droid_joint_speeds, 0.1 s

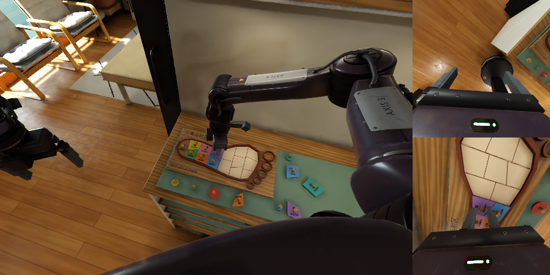R joints 86 36 -111 91 -67 -3 69, 487 -176 58, 0 0 -100, -97 24 0, 25. L joints 136 55 -136 115 -74 19 142, 436 289 255, 0 0 -100, 0 -100 0, 110. Torso joints 800. Base. Camera 127 -20 681, 55 -17 -81, -29 -96 0

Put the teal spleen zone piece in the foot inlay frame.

[0.24, 0.65, -0.12, 0.69, -0.08, -0.09, -0.76, 0.77, 0.00, 0.00, 0.00, 0.00, 0.00, 0.00, -0.01, 0.00, 0.000, 0.000, 0.000, 0.00]
